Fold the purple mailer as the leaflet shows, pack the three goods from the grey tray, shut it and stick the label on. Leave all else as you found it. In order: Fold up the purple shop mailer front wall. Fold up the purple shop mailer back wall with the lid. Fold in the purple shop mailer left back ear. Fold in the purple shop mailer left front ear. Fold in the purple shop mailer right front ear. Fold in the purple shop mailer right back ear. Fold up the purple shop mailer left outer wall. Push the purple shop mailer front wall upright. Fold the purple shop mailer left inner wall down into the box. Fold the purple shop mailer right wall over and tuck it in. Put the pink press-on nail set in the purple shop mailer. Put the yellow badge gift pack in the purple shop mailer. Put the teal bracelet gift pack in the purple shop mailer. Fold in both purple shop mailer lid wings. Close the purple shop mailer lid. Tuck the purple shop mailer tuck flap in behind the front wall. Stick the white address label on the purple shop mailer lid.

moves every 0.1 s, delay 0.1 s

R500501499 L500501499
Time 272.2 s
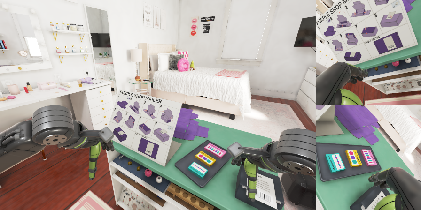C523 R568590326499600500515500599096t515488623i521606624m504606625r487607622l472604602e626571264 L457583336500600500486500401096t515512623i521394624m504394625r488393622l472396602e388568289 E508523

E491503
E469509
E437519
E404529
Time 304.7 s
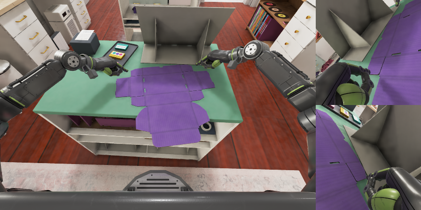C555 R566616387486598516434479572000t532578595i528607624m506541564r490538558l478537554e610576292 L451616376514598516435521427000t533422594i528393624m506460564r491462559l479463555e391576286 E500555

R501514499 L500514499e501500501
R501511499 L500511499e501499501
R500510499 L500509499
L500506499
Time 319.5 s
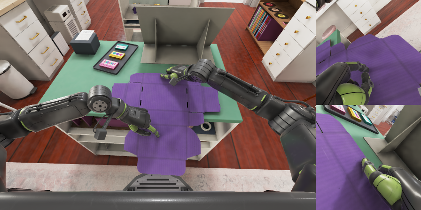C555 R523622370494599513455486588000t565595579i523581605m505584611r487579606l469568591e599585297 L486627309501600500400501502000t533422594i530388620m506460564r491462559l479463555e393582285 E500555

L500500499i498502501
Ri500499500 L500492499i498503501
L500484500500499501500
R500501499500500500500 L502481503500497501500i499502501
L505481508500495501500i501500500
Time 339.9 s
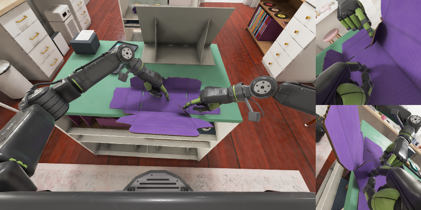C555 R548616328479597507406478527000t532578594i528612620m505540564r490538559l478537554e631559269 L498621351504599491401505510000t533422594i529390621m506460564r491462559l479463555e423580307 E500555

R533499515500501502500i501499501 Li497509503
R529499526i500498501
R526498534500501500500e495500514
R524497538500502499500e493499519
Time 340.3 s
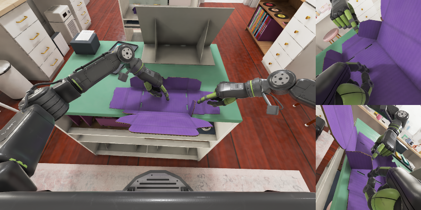C555 R563615336476597507408475529000t532578594i529611621m505540564r490538559l478537554e633559264 L498621351504600491401504510000t533422594i529390621m506460564r491462559l479463555e422580307 E500555

R523496541500502499500e490501524
R521496543500502499500e488503525
R516500545500503499500e484504530
R508505547500504499500e479506535
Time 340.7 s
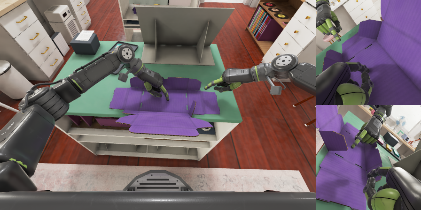C555 R572613354476597508408475532000t532578594i529610621m505540564r490538559l478537554e628560274 L498621351504600491401505510000t533422594i529390621m506460564r491462559l479463555e422580307 E500555

R496508537500504499500
R481508518 Li496509502
R477507501501500500500
R481506490501498500500
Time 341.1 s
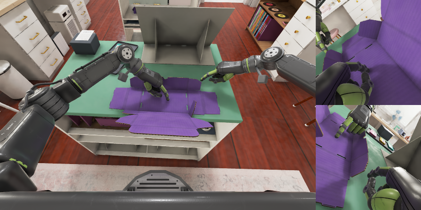C555 R568616366477597508410476535000t532578594i529610621m505540564r490538559l478537554e621563285 L498621351504599491401505510000t533422594i529390621m506460564r491462559l479463555e422580307 E500555

R488504484501497500500 Li496511503
R492502481500495500500 L498510499i496509503
R492499480500493500500
R488496482500491500500 Li496509504
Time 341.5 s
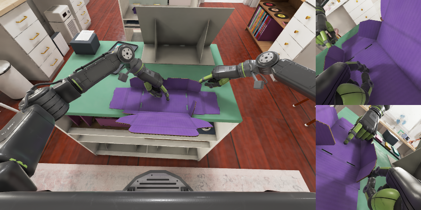C555 R564617360476597508408475530000t532578594i528610621m505540564r490538559l478537554e622564283 L498621351504599491401505510000t533422594i529390621m506460564r491462559l479463555e422580307 E500555

R484496486500490500500e499495503
R481496491500489500500e495495509 Li497511504
R479498495500490500500i501501500 Li497510503
R477499500500492500500
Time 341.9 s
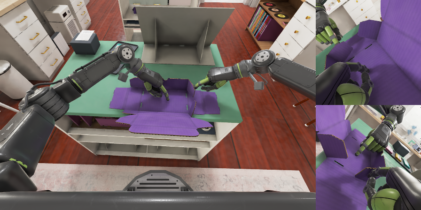C555 R557615354476597504404475515000t532578594i528609622m505540564r490538559l478537554e622562284 L498621351504599491401505510000t533422594i529390622m506460564r491462559l479463555e423580307 E500555

R477501503499495500500i501502500
R477502506500497500500
R479504509i501502499
R481505512
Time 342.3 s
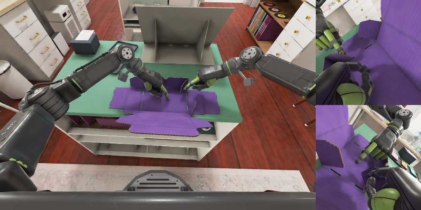C555 R547615356475597502404475509000t532578594i529610622m505540564r490538559l478537554e617564290 L498621351504599491401505510000t533422594i529391622m506460564r491462559l479463555e423580307 E500555

R494504507500502500500
R515500494500505500500
R530497485500507500500e524490475
R535496482500507500500 Li496510503
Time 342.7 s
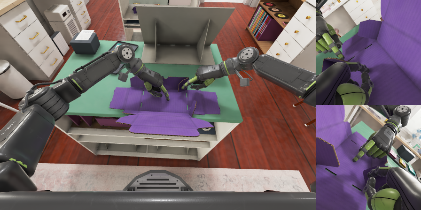C555 R549616356476597503404475513000t532578594i530611621m505540564r490538559l478537554e616565290 L498621351504599490401505510000t533422594i529390621m506460564r491462559l479463555e423580307 E500555

R533495482500507500500
R530495483500506499500i499499500
R523488486499503498500
R513479489499500497500
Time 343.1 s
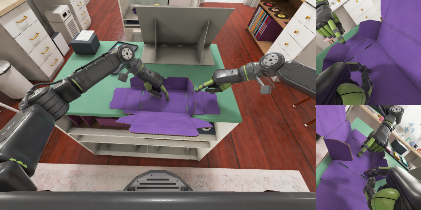C555 R563613349477597506405476522000t532578594i529610621m505540564r490538559l478537554e626561278 L498621351504599491401505510000t533422594i529391621m506460564r491462559l479463555e422580307 E500555

R503470492499496495500 Li497509503
R495464495498493493500
R492470497498493494500e496484510
R495485499 Li497509503
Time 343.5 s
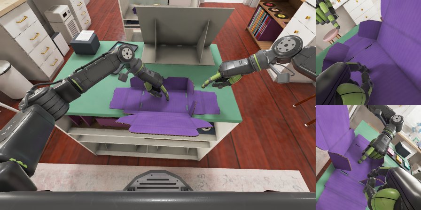C555 R564599346484599503403484516000t532578594i529610621m505540564r490538559l478537554e628556276 L498621351504599491401505510000t533422594i529390621m506460564r491462559l479463555e423580307 E500555

hold
hold
L497490499
L493470498501499505500
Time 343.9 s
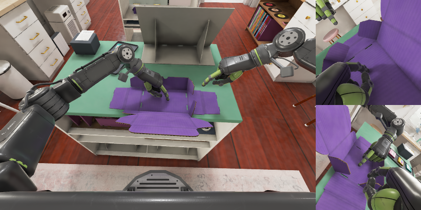C555 R563597346486599502402485514000t532578594i529610621m505540564r490538559l478537554e627554277 L498621351503599490401504510000t533422594i528391622m506460564r491462559l479463555e423580307 E500555

R499500499500500499500 L483459498503497502500i500502501
L471461498504496499500i502494498
R498500498 L462466499505496497500i503492497
R496501500 L459471501505496497500
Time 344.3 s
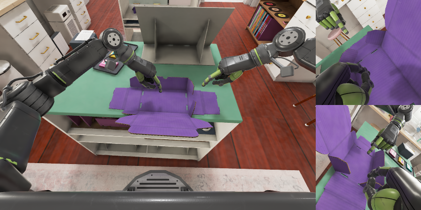C555 R563597345486599502402486514000t532578594i529610621m505540564r490538559l478537554e627553277 L489604350503600495400503506000t533422594i527395623m506460564r491462559l479463555e415574306 E500555

R489500501500498498500 L456481502503494496500e467491482
R481499501500497497500 L453490504501493495500e467494478
R473498501500496496500 L450500505501492494500e470499476
R468498501499496495500 L450505507501491494500e473502475
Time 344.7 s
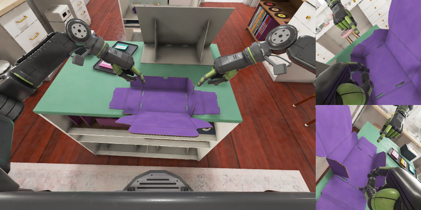C555 R557597346489599501401489512000t532578594i529610621m505540564r490538559l478537554e625553280 L470597352509600500401509497000t533422594i529391621m506460564r491462559l479463555e400571298 E500555

R464500502499496495500 L454509507500491494500e479503478
R462504502499496495500 L462511508500492494500e485504482
R459511503497497496500 L475515509501493495500e491504488
R457516503496498498500 L486518510501494496500
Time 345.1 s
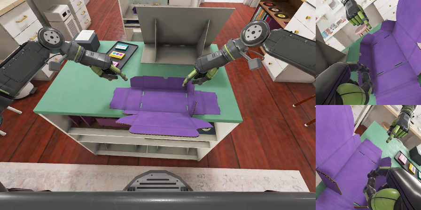C555 R542597347497600498400497505000t532578594i529610621m505540564r490538559l478537554e618551291 L452600356518598503403519484000t533422594i529391621m506460564r491462559l479463555e391572287 E500555

R456520503496498498500 L491519510500494496500
R459524502496498498500 L494518509500494497500
R473531501e477511516 L497513506501496498500
R488536500499499500500e488512507 L499506503
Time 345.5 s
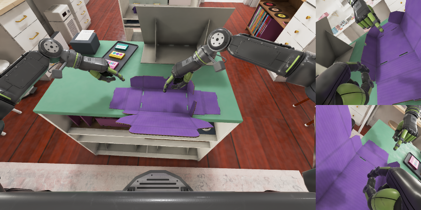C555 R524607348500600491400500503000t532578594i529610621m505540564r490538559l478537554e605555302 L449608360523597505406524476000t533422594i529391621m506460564r491462559l479463555e390576285 E500555

R497532499
R500524499
R501516500
R501515499
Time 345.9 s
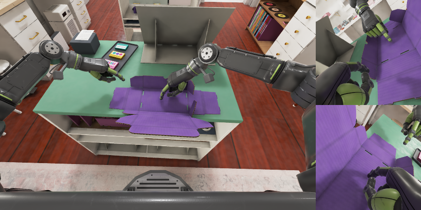C555 R522619348500600491400500502000t532578594i529610621m505540564r490538559l478537554e601560304 L448608360524597506406525476000t533422594i529391621m506460564r491462559l479463555e390576285 E500555

R500514499
R501517498i499499501
R501517498500500498500
Ri498498501
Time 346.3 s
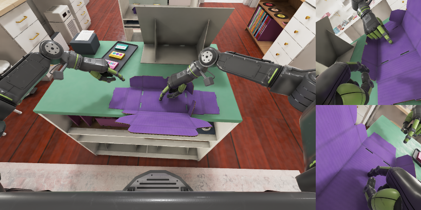C555 R522621349496600492400496502000t532578594i530613620m505540564r490538559l478537554e600563304 L448608361524597506406524476000t533422594i529391621m506460564r491462559l479463555e390577286 E500555

Ri497496502
R499513497
hold
Ri496495503
Ri496494503
Ri496493503 L498502500
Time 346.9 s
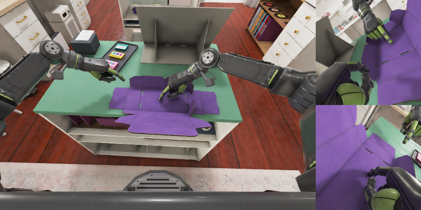C555 R522621349494599492400494502000t532578594i531613620m505540564r490538559l478537554e601564304 L448608361524597506406524476000t533422594i529391621m506460564r491462559l479463555e390577286 E500555

Ri496493503
Ri495494502 L499501500
Ri495494502
hold
Ri495492503 L499505507
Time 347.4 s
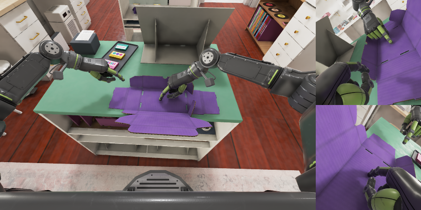C555 R521621349494599491400494502000t532578594i530612620m505540564r490538559l478537554e601564304 L448608361524597506406524476000t533422594i529391621m506460564r491462559l479463555e390577286 E500555

L496511519500502500500
L497514529
Ri496491503 L501513534500499500500
L509510527
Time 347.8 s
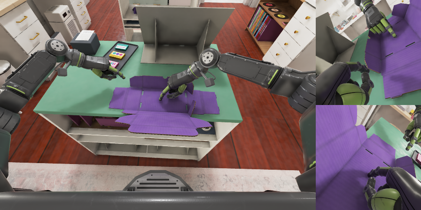C555 R521621349494599491400494502000t532578594i529611621m505540564r490538559l478537554e601564304 L447613372524597506406525476000t533422594i529391621m506460564r491462559l479463555e399578294 E500555

L520508511
Ri495491504 L523507497
L517507488500501500500
Ri495490504 L509505484500503500500
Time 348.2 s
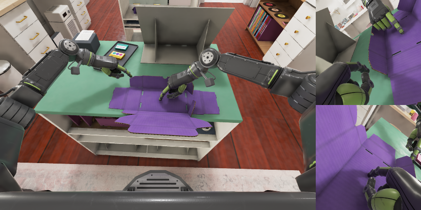C555 R521621349494599491400494502000t532578594i529611621m505540564r490538559l478537554e601564304 L455615373524597506406524476000t533422594i529391621m506460564r491462559l479463555e403579297 E500555

Ri495491503 L504502481500505500500e489498492
Ri495492503 L504498480500507500500
Ri495492503 L508495481500509500500i501500500
Ri495491503 L513495485500510500500
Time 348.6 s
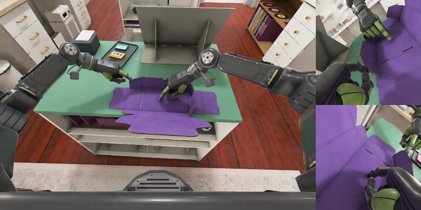C555 R521621349494599491400494502000t532578594i529611621m505540564r490538559l478537554e601564304 L457615365524597504404524484000t533422594i528391621m506460564r491462559l479463555e399580293 E500555

Ri495490503 L518496489500511500500
L521497493500510500500
Ri495491502 L522498497500508500500i501498500
L523501501499506499500
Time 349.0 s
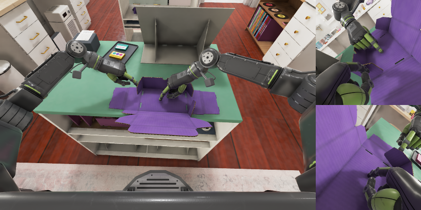C555 R521621349494599491400494502000t532578594i529611621m505540564r490538559l478537554e601564304 L465613361524597501403524498000t533422594i528392622m506460564r491462559l479463555e401580295 E500555

Ri495490503 L523503503i501497499
L522504506500501500500
Ri495489504 L519506510i501497498
L505505506500498500500i500498499
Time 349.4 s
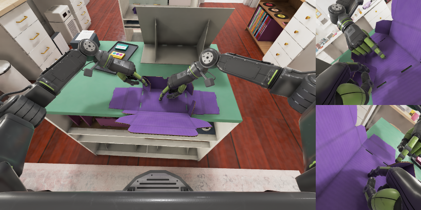C555 R521621349494599491400494502000t532578594i529611621m505540564r490538559l478537554e601564304 L475614363524597499403525503000t533422594i529390621m506460564r491462559l479463555e408580300 E500555

L481501495500495500500
Ri495488504 L463498487500492500500
L457497485500492500500e462494472
Ri495488504 L460497483500492500500i499501501
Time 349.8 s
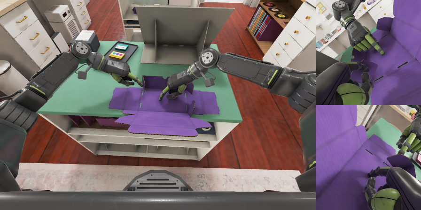C555 R521621349494599491400494502000t532578594i529611621m505540564r490538559l478537554e601564304 L466614360524597501403524494000t533422594i529388621m506460564r491462559l479463555e403581296 E500555

L463497480500491499500i499502501
Ri495488504 L468499474500488499500
L475501467500485499500i500501500
L481502461500484498500
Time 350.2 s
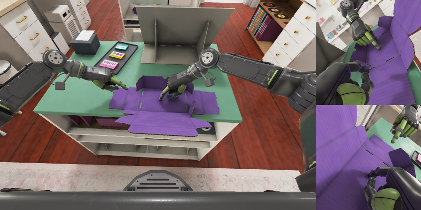C555 R521621349494599491400494502000t532578594i529610621m505540564r490538559l478537554e601564304 L451612350524597506406525479000t533422594i528390622m506460564r491462559l479463555e388579281 E500555

L485502457500483498500
L488503456500483498500
Ri496488503 L492504456500483498500
L497506458501483498500
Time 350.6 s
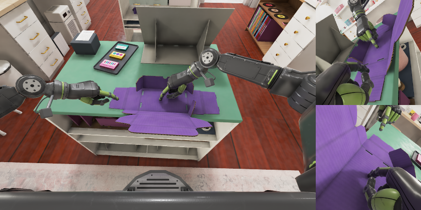C555 R521621349494599492400494502000t532578594i528610621m505540564r490538559l478537554e601564304 L445613331524596513415528456000t533422594i529390621m506460564r491462559l479463555e374569257 E500555

L502509460501484498500
L508512469501488498500
L513516484501494497500
Ri497488504 L517520497501500497500
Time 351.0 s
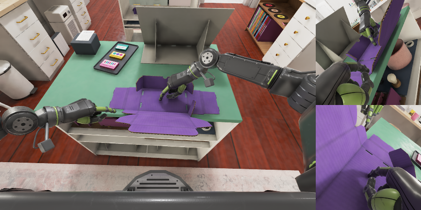C555 R521621349494599492400494502000t532578594i528610621m505540564r490538559l478537554e601564305 L447616316524595520426531440000t533422594i529390621m506460564r491462559l479463555e369552243 E500555

L519523506501504498500
L517517512501504499500
L513506516500503499500
L509494518500502500500
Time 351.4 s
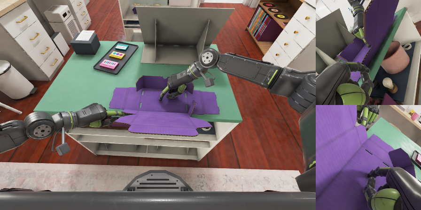C555 R521621349494599492400494502000t532578594i529610621m505540564r490538559l478537554e601564304 L454624319528594520425534443000t533422594i529390621m506460564r491462559l479463555e371562247 E500555

L507488519500503500500e503506513
L506487519500505500500
L508487519500507501500
L511488518499509502500
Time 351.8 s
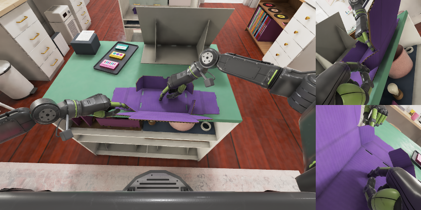C555 R521621349494599492400494502000t532578594i529610621m505540564r490538559l478537554e601564304 L457618326529594518422534448000t533422594i529391622m506460564r491462559l479463555e372568253 E500555

L513489517498512503500
L516491515498514503500i500498499
L520493513499514503500
L522497510499514504500i500497499
